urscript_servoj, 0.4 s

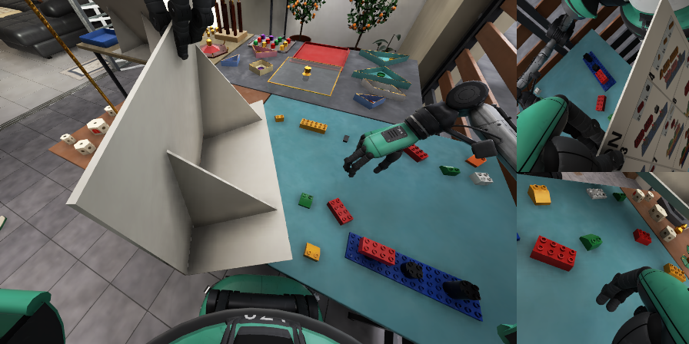R joints 39 56 -22 99 98 -94 -70, 452 -269 836, -1 0 -100, -12 99 0, 59, tips 15 9 124, 23 83 126, 6 83 125, -10 40 65, -22 39 58. L joints 113 39 -62 95 128 -107 -45, 400 107 1150, 8 15 -98, 47 87 17, 0, tips 25 -41 124, 23 -54 127, 5 -43 120, -10 -43 56, -22 -42 51. Torso joints 190. Base. Head 3 44. Camera 162 4 1225, 57 4 -82, 5 -100 -1
servoj([0.6827, 0.9796, -0.3771, 1.7328, 1.7039, -1.6368, -1.2283]) # right
rq_move(98) # right
set_thumb([0.015, 0.009, 0.124]) # right
set_index([0.023, 0.083, 0.126]) # right
set_middle([0.006, 0.083, 0.125]) # right
set_ring([-0.010, 0.040, 0.065]) # right
set_little([-0.022, 0.039, 0.058]) # right
servoj([1.9775, 0.6847, -1.0765, 1.6589, 2.2342, -1.8633, -0.7888]) # left
rq_move(255) # left
set_thumb([0.025, -0.041, 0.124]) # left
set_index([0.023, -0.054, 0.127]) # left
set_middle([0.005, -0.043, 0.120]) # left
set_ring([-0.010, -0.043, 0.056]) # left
set_little([-0.022, -0.042, 0.051]) # left
set_torso([0.190])
set_base([0.000, 0.000, 0.0000])
set_head([0.0516, 0.7679])

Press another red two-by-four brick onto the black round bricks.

servoj([0.9300, 0.8588, -0.4284, 1.3137, 1.5781, -1.6566, -1.2722]) # right
set_index([0.023, 0.084, 0.126]) # right
set_middle([0.006, 0.084, 0.126]) # right
set_ring([-0.010, 0.041, 0.066]) # right
set_little([-0.021, 0.039, 0.060]) # right
servoj([1.9787, 0.6838, -1.0762, 1.6569, 2.2357, -1.8647, -0.7878]) # left
set_thumb([0.008, -0.067, 0.111]) # left
set_index([0.021, -0.040, 0.122]) # left
set_middle([0.004, -0.034, 0.113]) # left
set_little([-0.021, -0.041, 0.052]) # left
set_base([0.000, 0.000, 0.0003])
